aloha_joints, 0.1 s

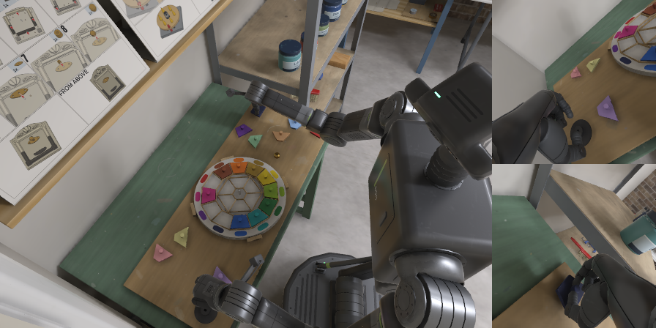R joints 22 29 10 78 -12 -93 69, 438 -574 29, 0 0 -100, 1 -100 0, 2, tips 17 34 106, 18 57 108, 7 44 70, -10 40 62, -21 40 56. L joints 15 11 -5 118 21 -95 -5, 442 188 106, 0 1 -100, -94 34 0, 14, tips 17 -27 106, 17 -68 108, 6 -44 74, -10 -40 66, -21 -39 59. Torso joints 387. Base. Camera 268 398 1051, 14 -56 -82, -98 -16 -6
[0.270, 0.199, -0.085, 2.068, 0.361, -1.662, -0.095, 0.15, 0.017, -0.027, 0.106, 0.017, -0.068, 0.108, 0.006, -0.044, 0.074, -0.010, -0.040, 0.066, -0.021, -0.039, 0.059, 0.390, 0.508, 0.166, 1.355, -0.218, -1.627, 1.203, 0.02, 0.017, 0.034, 0.106, 0.018, 0.057, 0.108, 0.007, 0.044, 0.070, -0.010, 0.040, 0.062, -0.021, 0.040, 0.056, 0.387, 0.000, 0.000, 0.000]

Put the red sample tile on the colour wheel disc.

[0.270, 0.199, -0.085, 2.068, 0.360, -1.662, -0.095, 0.15, 0.017, -0.027, 0.107, 0.017, -0.068, 0.107, 0.006, -0.044, 0.074, -0.010, -0.041, 0.066, -0.021, -0.039, 0.059, 0.328, 0.543, 0.179, 1.423, -0.127, -1.557, 1.073, 0.00, 0.018, 0.039, 0.104, 0.020, 0.051, 0.105, 0.007, 0.044, 0.067, -0.010, 0.040, 0.059, -0.021, 0.040, 0.055, 0.387, 0.000, 0.000, 0.000]
